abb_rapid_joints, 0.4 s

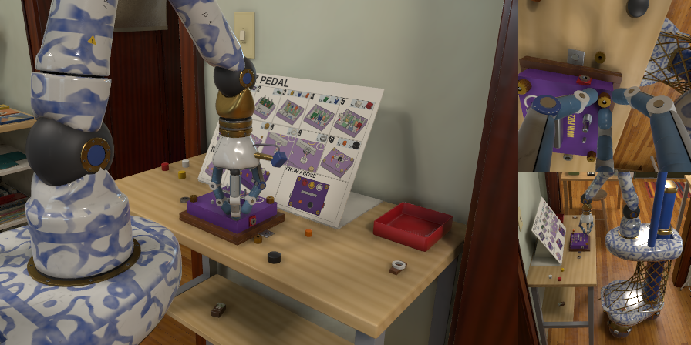R joints -5 10 -15 138 5 32 -171, 352 -45 61, 0 0 -100, -92 38 0, 20, tips 0 -18 146, 15 9 146, -16 9 146. Torso joints 532. Base. Camera -272 -591 432, 74 58 -34, 62 -78 0
MoveAbsJ [-4.9,10.1,-14.6,138.1,4.9,32.2,-171.2], vmax, fine, tool0;
g_MoveTo 20.1;
Set_thumb [0.0,-17.9,146.1];
Set_index [15.2,9.4,146.0];
Set_middle [-15.8,9.4,146.4];
Set_torso [531.9];
Set_base [0.0,0.0,0.0];

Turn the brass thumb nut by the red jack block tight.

MoveAbsJ [-4.8,10.5,-14.5,138.2,5.1,31.8,-171.4], vmax, fine, tool0;
g_MoveTo 12.3;
Set_thumb [0.0,-13.9,146.1];
Set_index [12.2,7.4,146.0];
Set_middle [-11.8,6.4,146.4];
Set_base [0.0,-0.1,0.0];
